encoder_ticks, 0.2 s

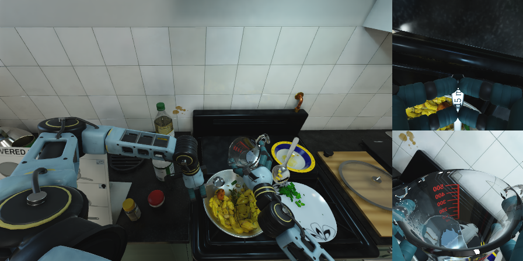R joints 32 20 -66 99 -37 -31 122, 547 95 208, 81 58 -7, 47 -57 67, 107, tips 19 -60 130, 19 63 130, -19 54 132, -19 -52 132. L joints 62 68 -84 126 -112 72 105, 385 213 101, 9 -11 -99, 70 71 -1, 0, tips 19 8 107, 19 -7 107, -19 -7 107, -19 8 107. Torso joints 859. Base. Head 33 41. Camera 125 48 661, 63 41 -66, 54 -84 0
2416,2273,1294,3179,1629,1699,3433,107,19,-60,130,19,63,130,-19,54,132,-19,-52,132,2755,2821,1090,3481,774,2862,3244,0,19,8,107,19,-7,107,-19,-7,107,-19,8,107,859,0,0,2048,2424,2514

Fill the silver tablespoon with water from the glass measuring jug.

2502,2293,1291,3168,1830,1697,3440,92,19,-27,132,19,13,130,-19,12,129,-19,-11,129,2746,2834,1102,3432,898,2842,3161,0,19,7,107,19,-6,106,-19,-6,106,-19,7,106,859,0,0,2048,2423,2513
